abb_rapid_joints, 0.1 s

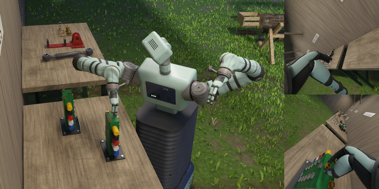R joints 117 69 -69 116 112 -84 71, 521 -84 235, 1 -1 -100, 85 52 0, 9, tips 13 24 104, 14 53 105, 6 38 58. L joints 81 136 -24 118 136 -73 49, 421 363 399, 33 0 -94, -94 0 -33, 81, tips 13 11 103, 20 -88 105, 5 -90 105. Torso joints 122. Base. Camera 1702 627 1157, -78 -37 -51, -45 89 4
T_ROB_R: MoveAbsJ [117.4,69.1,-68.9,115.5,112.1,-84.1,70.8], vmax, fine, tool0;
T_ROB_R: g_MoveTo 8.8;
T_ROB_R: Set_thumb [12.8,23.9,104.5];
T_ROB_R: Set_index [14.4,52.8,105.4];
T_ROB_R: Set_middle [5.5,38.0,57.6];
T_ROB_L: MoveAbsJ [80.9,136.3,-24.3,118.1,135.6,-73.1,49.5], vmax, fine, tool0;
T_ROB_L: g_MoveTo 80.6;
T_ROB_L: Set_thumb [12.8,10.7,103.2];
T_ROB_L: Set_index [19.9,-87.7,104.8];
T_ROB_L: Set_middle [5.1,-89.7,105.4];
Set_torso [121.7];
Set_base [0.0,0.0,0.0];

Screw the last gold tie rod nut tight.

T_ROB_R: g_MoveTo 3.8;
T_ROB_R: Set_thumb [2.1,28.0,104.5];
T_ROB_R: Set_index [24.2,48.6,105.4];
T_ROB_R: Set_middle [5.5,37.9,57.3];
T_ROB_L: Set_thumb [13.1,10.8,103.2];
T_ROB_L: Set_index [20.4,-89.4,103.9];
T_ROB_L: Set_middle [5.1,-89.9,105.4];
Set_base [0.0,-0.1,0.0];
